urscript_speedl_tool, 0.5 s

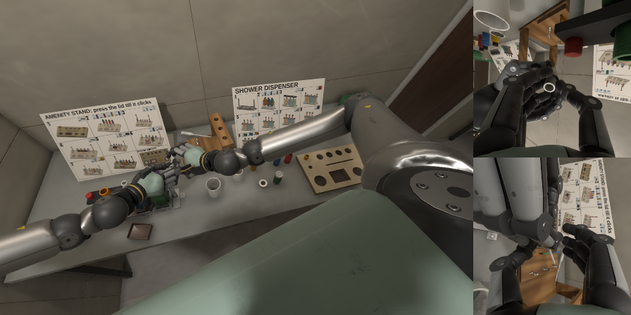R -208 548 369, -79 50 36, -23 -78 57, 39, tips 0 -33 145, 23 25 146, 0 23 146, -23 25 147. L -222 542 339, 33 46 83, -93 1 36, 13, tips 0 13 144, 23 -8 145, 0 -17 148, -23 -9 144. Base. Head -26 55. Camera 743, 0 82 57, 100 0 0

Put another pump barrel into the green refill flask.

speedl(in_tool([-0.005, 0.020, -0.106, 0.15, -0.05, 0.00]), a=5) # right
rq_move(161) # right
set_thumb([0.000, 0.000, 0.000]) # right
set_index([0.000, 0.000, 0.000]) # right
set_middle([0.000, 0.010, 0.000]) # right
set_ring([0.000, 0.000, 0.000]) # right
speedl(in_tool([0.000, -0.001, 0.000, 0.00, 0.00, 0.00]), a=5) # left
rq_move(254) # left
set_thumb([0.000, 0.000, 0.000]) # left
set_index([0.000, 0.000, 0.000]) # left
set_middle([0.000, 0.000, 0.000]) # left
set_ring([0.000, 0.000, 0.000]) # left
set_base([0.000, 0.000, 0.000])
set_head([0.00, 0.00])
